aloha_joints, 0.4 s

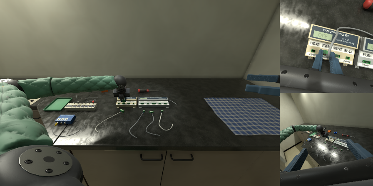R joints 48 24 -17 124 -84 72 -11, 629 -21 382, 5 98 -17, 100 -6 -2, 110. L joints 44 89 -50 121 62 -77 -106, 631 605 58, 33 26 -91, 61 -79 0, 19. Torso joints 618. Camera 132 60 542, 68 53 -50, 61 -79 0
[0.775, 1.553, -0.880, 2.119, 1.081, -1.346, -1.856, 0.17, 0.833, 0.413, -0.305, 2.172, -1.471, 1.255, -0.190, 1.00, 0.618]

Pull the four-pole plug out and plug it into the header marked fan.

[0.767, 1.553, -0.886, 2.117, 1.072, -1.334, -1.852, 0.00, 0.833, 0.413, -0.305, 2.172, -1.471, 1.255, -0.190, 1.00, 0.618]
